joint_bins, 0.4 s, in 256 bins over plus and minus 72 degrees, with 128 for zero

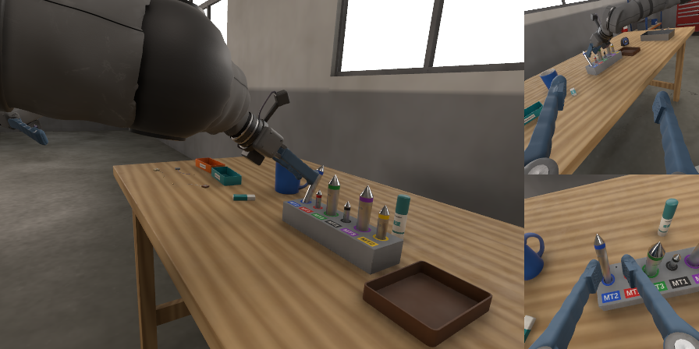R joints 80 10 -91 73 49 -84 -73, 779 -16 122, 82 -10 -56, -11 -99 1, 29. L joints -35 34 48 131 -80 76 -101, 352 332 202, 62 -77 -13, -75 -55 -37, 124. Camera 325 -519 286, 54 80 -25, 83 -55 5

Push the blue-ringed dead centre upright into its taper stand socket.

129 125 129 122 131 130 124 60 128 128 128 128 128 128 128 255
